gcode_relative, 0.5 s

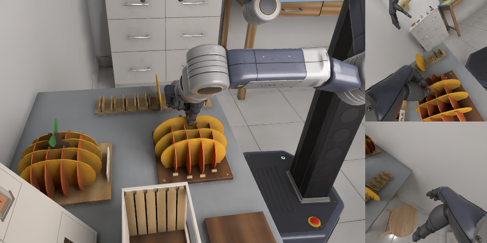R 501 -137 252, 0 0 -100, 100 0 0, 96, tips 15 -12 123, 21 106 124, 4 106 125, -13 107 122, -28 104 102. L 452 305 104, 0 -10 -100, -19 98 -10, 0, tips 15 -42 125, 16 -55 126, 6 -45 64, -10 -42 57, -22 -41 52. Base. Camera 530 898 539, -8 -80 -60, -100 8 3

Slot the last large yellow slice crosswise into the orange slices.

T2 G91 G1 X0.3 Y-0.5 Z-15.0
